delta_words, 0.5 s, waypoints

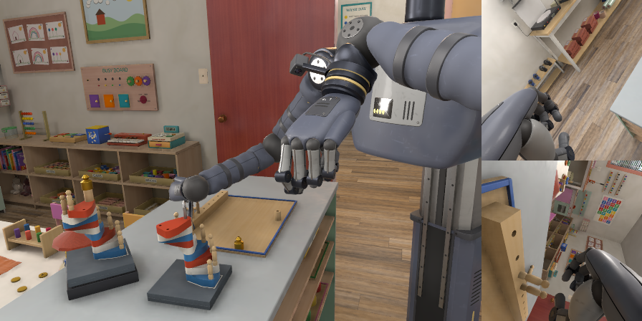R -186 436 1174, 28 43 86, -95 0 32, 10, tips 17 29 106, 18 65 107, 6 44 73, -10 40 66, -21 39 59. L 83 187 495, 0 100 0, 74 0 67, 9, tips 18 -30 106, 18 -64 107, 7 -44 74, -10 -40 66, -22 -39 59. Base. Camera 541, -1 26 96, 100 5 0

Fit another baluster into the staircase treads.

R left 9 up 1 away 44 tipnear 15 cw 30 tipleft 10 open 1t500499500i500500501m500500501r500500501l500500501 L right 0 open 1t500500500i500500500m500500500r500500500l500499500 B500500500
